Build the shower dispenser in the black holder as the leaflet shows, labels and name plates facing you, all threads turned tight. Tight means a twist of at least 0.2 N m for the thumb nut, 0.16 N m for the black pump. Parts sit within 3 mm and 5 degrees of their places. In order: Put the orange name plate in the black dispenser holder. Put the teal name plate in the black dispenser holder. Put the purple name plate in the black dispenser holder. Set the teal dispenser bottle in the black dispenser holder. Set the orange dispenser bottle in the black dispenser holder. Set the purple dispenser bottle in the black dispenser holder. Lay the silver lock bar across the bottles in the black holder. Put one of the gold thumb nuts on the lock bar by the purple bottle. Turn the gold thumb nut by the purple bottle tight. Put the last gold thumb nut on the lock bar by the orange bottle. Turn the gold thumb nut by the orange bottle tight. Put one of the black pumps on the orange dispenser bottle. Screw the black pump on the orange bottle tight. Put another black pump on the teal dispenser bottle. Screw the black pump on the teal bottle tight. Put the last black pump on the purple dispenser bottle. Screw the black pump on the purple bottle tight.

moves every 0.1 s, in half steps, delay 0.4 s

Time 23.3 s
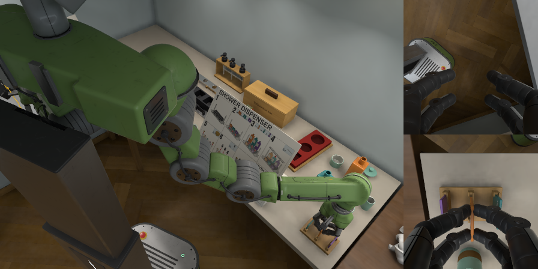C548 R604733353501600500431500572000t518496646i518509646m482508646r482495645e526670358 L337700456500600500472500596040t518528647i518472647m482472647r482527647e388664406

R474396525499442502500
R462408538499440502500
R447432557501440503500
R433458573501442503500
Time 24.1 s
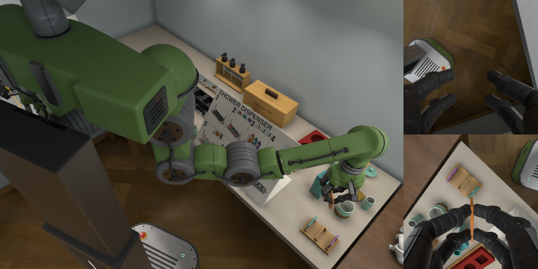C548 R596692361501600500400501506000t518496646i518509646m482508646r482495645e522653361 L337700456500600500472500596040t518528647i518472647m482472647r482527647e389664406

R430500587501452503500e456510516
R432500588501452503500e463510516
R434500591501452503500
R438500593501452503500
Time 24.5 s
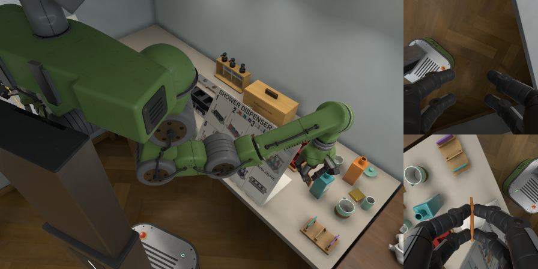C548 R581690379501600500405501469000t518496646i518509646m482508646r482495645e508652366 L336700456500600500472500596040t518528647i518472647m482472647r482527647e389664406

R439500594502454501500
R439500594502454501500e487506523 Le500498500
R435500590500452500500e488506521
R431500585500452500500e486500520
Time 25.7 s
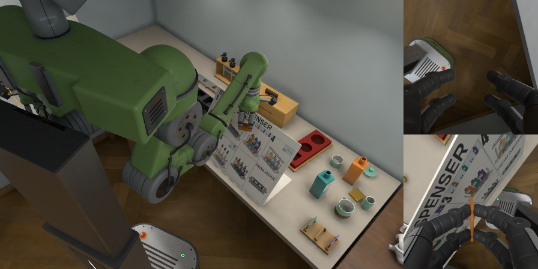C548 R536690435501600499479500402000t518496646i518509646m482508646r482495645e492654378 L336700456500600500472500596040t518528647i518472647m482472647r482527647e389664406

R394498532501452503500e477502508
R393498526502452501500
R393500515502454501500
R389500506501454503500
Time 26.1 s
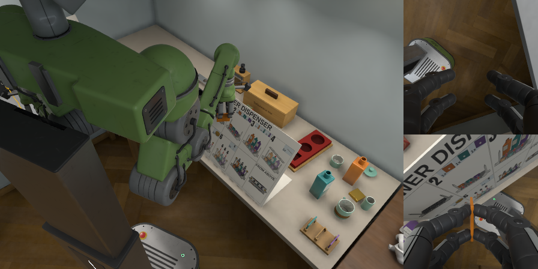C548 R516690447501600499514499401000t519496646i518509646m482508646r482495645e488654380 L336700456500600500472500596040t518528647i518472647m482472647r482527647e389664406

R390498495501454503500
R390500488499452502500
R391500482499452502500
R394502476501452503500
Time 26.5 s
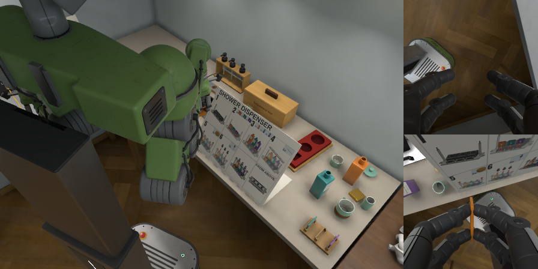C548 R493690453501600500547499412000t519496646i518509646m482508646r482495645e482654382 L336700456500600500472500596040t518528647i518472647m482472647r482527647e389664406

R401518476501450503500
R410540476499446502500
R436564482499446502500
R465578489501450503500
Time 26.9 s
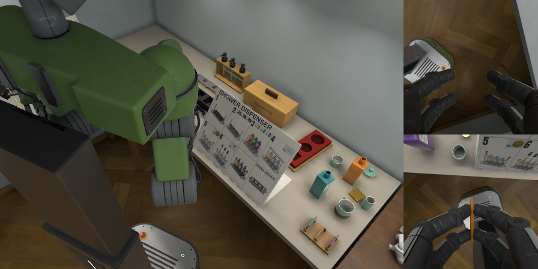C548 R469690452501600500575499434000t519496646i518509646m482508646r482495645e477654380 L336700456500600500472500596040t518528647i518472647m482472647r482527647e389664406

R485568494501464503500
R498548496501478503500
R504524498
hold
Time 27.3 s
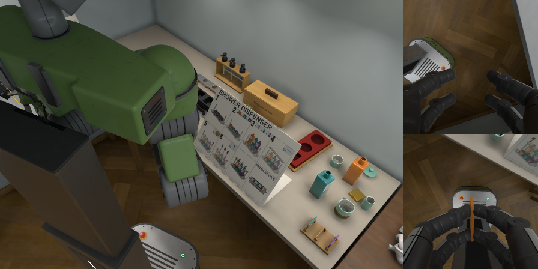C548 R450698447501600499594498467000t519496646i518509646m482508646r482495645e474659378 L336700456500600500472500596040t518528647i518472647m482472647r482527647e389664406

hold
hold
hold
hold
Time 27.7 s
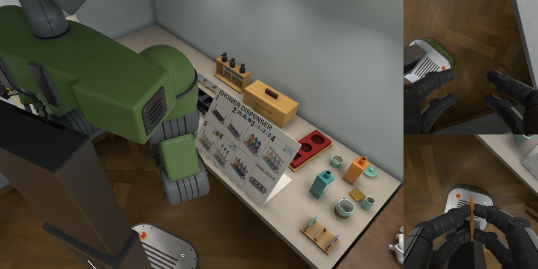C548 R448709447500600500599500486000t519496646i518509646m482508646r482495645e474665377 L336700456500600500472500596040t518528647i518472647m482472647r482527647e389664406

R504500498
hold
R502500497500498500500
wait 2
R501498498e500502500 L501498498e503496499
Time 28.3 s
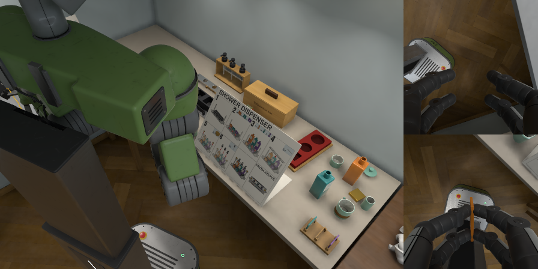C548 R448709447500600500599500485000t519496646i518509646m482508646r482495645e474665377 L336700456500600500472500596040t518528647i518472647m482472647r482527647e388664406

R501490498t500528482i500458468m500459468e500494500 L501490498e503488499
R501478498e500480500 L502478497e503478499
R501470498e498472499 L502470497e501474498
R501478498e499478497 L501476498e500480500
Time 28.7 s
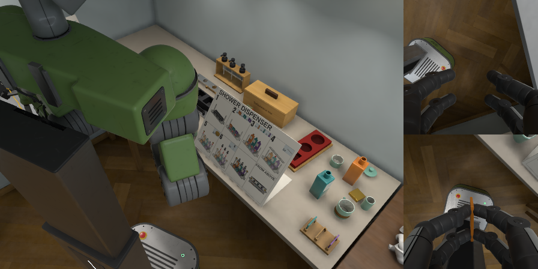C548 R448709446500600500599500486000t519496646i518509646m482508646r482495645e474665376 L336700456500600500472500596040t518528647i518472647m482472647r482527647e388664406

R501490498e500492500
Re500500500 Le501498498
hold
hold
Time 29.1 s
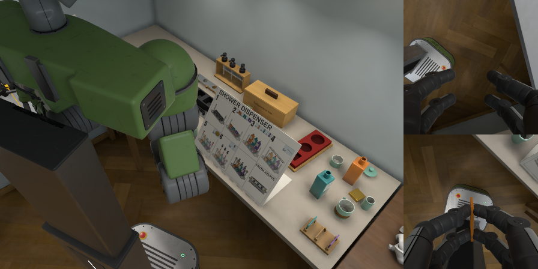C548 R448705447500600500599500486000t519496646i518509646m482508646r482495645e474662377 L336696456500600500472500596040t518528647i518472647m482472647r482527647e389659405

hold
B501500500
B507500498
B516500495
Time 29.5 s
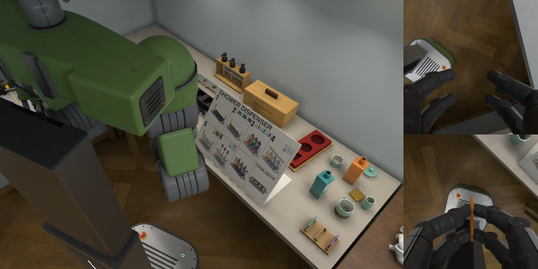C548 R448704447500600500599500486000t519496646i518509646m482508646r482495645e474661377 L336695456500600500472500596040t518528647i518472647m482472647r482527647e389658405

B526501492
B534501490
B542501488
B549501486
B554501485
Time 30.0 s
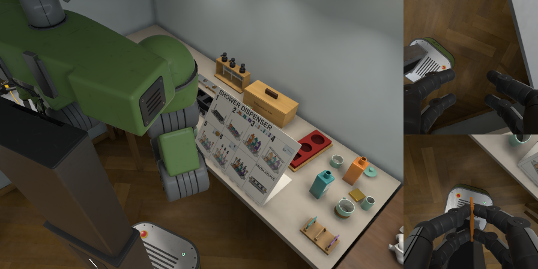C548 R450704448500600500599500485000t519496646i518509646m482508646r482495645e475661379 L338695458500600500473500596040t518528647i518472647m482472647r482527647e390658409

B557500484
B559500483
B559501483
B558501483
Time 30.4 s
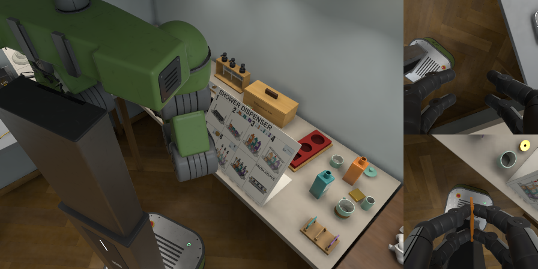C548 R460704464500600500598500482000t519496646i518509646m482508646r482495645e483661393 L348695478500600500476500597040t518528647i518472647m482472647r482527647e399658425

B555501484
B552501485
B545501487
B539500489
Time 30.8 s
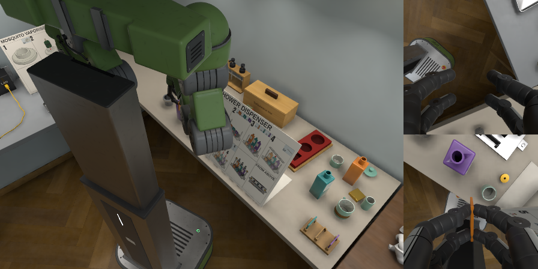C548 R476704485500600500597500477000t519496646i518509646m482508646r482495645e495661413 L365695504500600500481500598040t518528647i518472647m482472647r482527647e413658449

B530500491
B521501494
B512501496
hold
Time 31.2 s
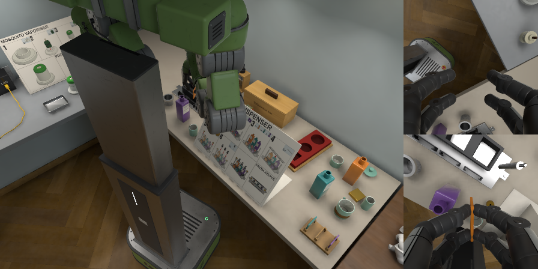C548 R491704503500600499596500473000t519496646i518509646m482508646r482495645e507661430 L381695528500600499485501599040t518528647i518472647m482472647r482527647e426658470

hold
hold
hold
hold
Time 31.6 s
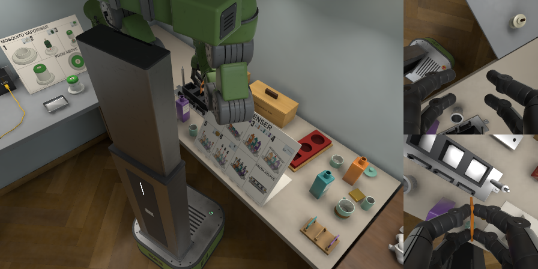C548 R498704511500600500596500471000t519496646i518509646m482508646r482495645e512661437 L389695537500600500487500599040t518528647i518472647m482472647r482527647e432658479

hold
hold
hold
hold
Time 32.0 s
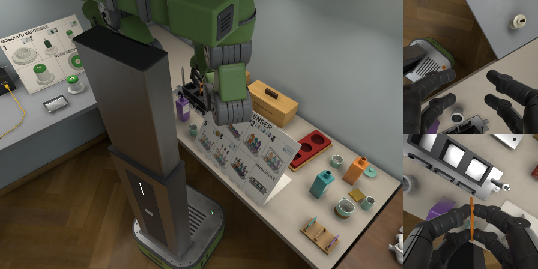C548 R497704510500600500596500471000t519496646i518509646m482508646r482495645e512661437 L388695536500600500487500599040t518528647i518472647m482472647r482527647e432658479

R485508511502488501500
R469518531504474501500
R453528551505460504500
R442536564507450505500
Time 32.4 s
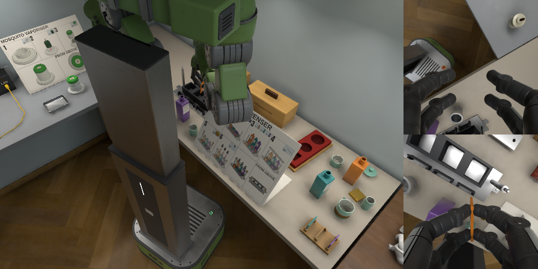C548 R498704511500600500596500471000t519496646i518509646m482508646r482495645e512661437 L389695537500600500487500599040t518528647i518472647m482472647r482527647e432658479

R435542571509442504500
R433544571511440504500
R434548567511440504500
R437554564514438503500
